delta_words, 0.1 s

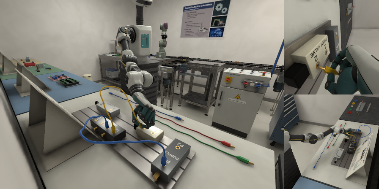R -7 316 424, -34 72 -61, 87 -1 -50, 0, tips 18 36 105, 19 56 108, 7 45 62, -11 43 56, -22 42 51. Base. Camera 385, 0 38 92, 100 0 0

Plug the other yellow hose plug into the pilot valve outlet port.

R down 4 tipaway 0 open 1t504525482i505477483m500500500r500500500l501499500 B500500500
